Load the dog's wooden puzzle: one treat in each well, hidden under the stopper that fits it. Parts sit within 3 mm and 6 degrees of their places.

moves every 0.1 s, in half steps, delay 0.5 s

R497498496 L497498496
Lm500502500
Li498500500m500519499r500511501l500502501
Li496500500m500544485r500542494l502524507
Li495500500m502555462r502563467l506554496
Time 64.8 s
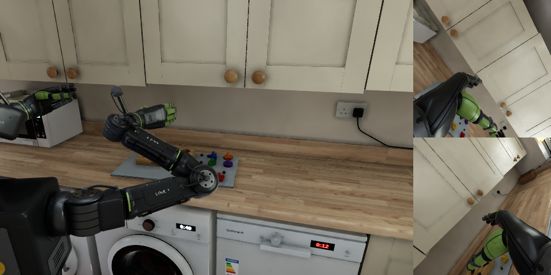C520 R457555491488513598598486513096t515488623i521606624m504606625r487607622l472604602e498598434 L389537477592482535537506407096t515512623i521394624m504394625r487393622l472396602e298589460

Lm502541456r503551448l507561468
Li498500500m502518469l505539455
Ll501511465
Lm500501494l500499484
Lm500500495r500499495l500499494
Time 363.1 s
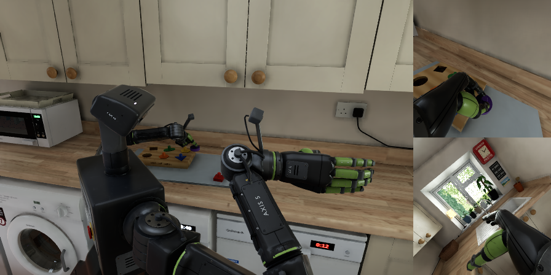C520 R573555385584513552553486417096t515488623i521606624m504606625r487607622l472604602e539598324 L481628587560570539554501416004t515468624i516440625m507456566r490460558l479460553e392605540

L390514506500492502500
L392520508500492502500
L396524507500490500500
L412524506498492500500
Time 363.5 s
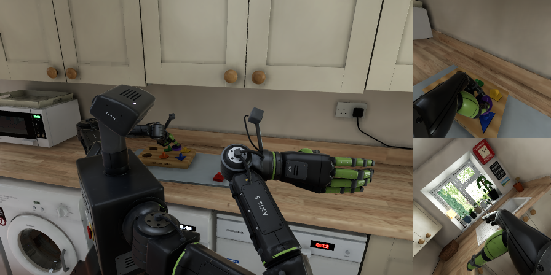C520 R573555385584513552553486417096t515488623i521606624m504606625r487607622l472604602e539598324 L457628588557570543560500420005t515468624i516440625m507455563r490459557l478458552e372590530

L434520505498494500500
L466510502500496502500
L490502500
hold
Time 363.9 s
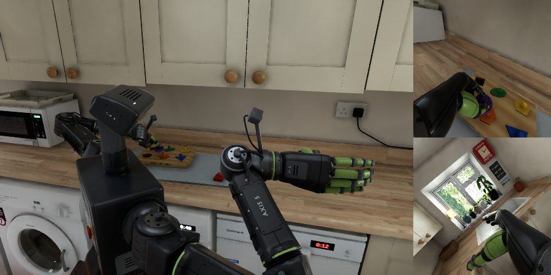C520 R573555385584513552553486417096t515488623i521606624m504606625r487607622l472604602e539598324 L433631589554570547565501424005t515468624i516440625m507455563r490458556l478458551e359579515

hold
hold
hold
hold
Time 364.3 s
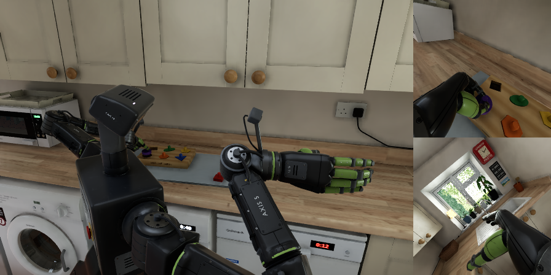C520 R573555385584513552553486417096t515488623i521606624m504606625r487607622l472604602e539598324 L419635590552570549569500427005t515468624i516440625m507455563r490458556l478458551e355575507

Lt502488497r500499499
hold
L504500499
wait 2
L502498500
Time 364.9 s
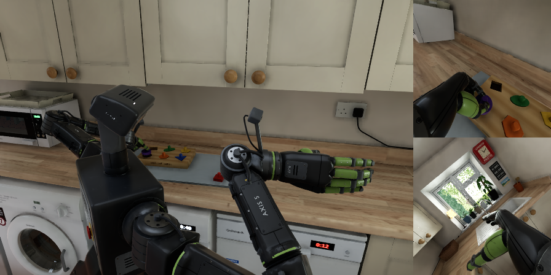C520 R573555385584513552553486417096t515488623i521606624m504606625r487607622l472604602e539598324 L418635590551570549569501427005t515468624i516440625m507455563r490458556l478458551e355575507

hold
L500498502
L500506510502500500500
L497514517506500499500
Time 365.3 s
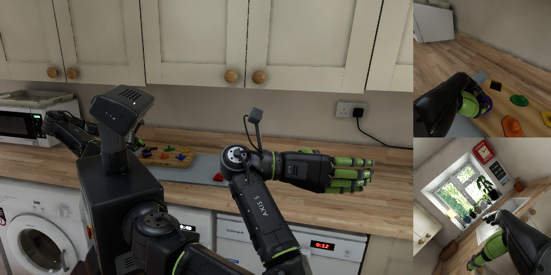C520 R573555385584513552553486417096t515488623i521606624m504606625r487607622l472604602e539598324 L419635590551570549569501427005t516468625i516440625m507455563r490457556l478458551e355575508

L498516514
L499514508
L500508502
L502502500
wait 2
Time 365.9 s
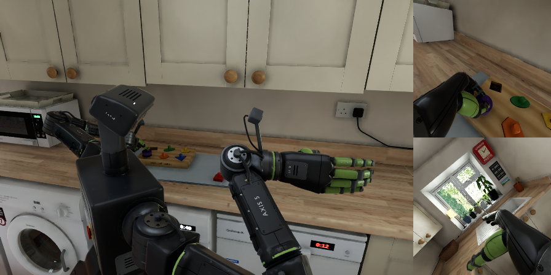C520 R573555385584513552553486417096t515488623i521606624m504606625r487607622l472604602e539598324 L419637592552569551569502427005t516468625i516440625m507455563r490457556l478458551e355577509

hold
hold
hold
L500498498t500489496
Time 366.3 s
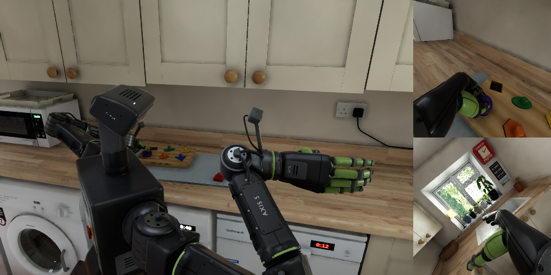C520 R573555385584513552553486417096t515488623i521606624m504606625r487607622l472604602e539598324 L418639594552569551569502428005t516468625i516440625m507455563r490457556l478458551e356578510

hold
L497498496
L500500498
L500502500
L500504500
L502504498
L502504498
L502506500
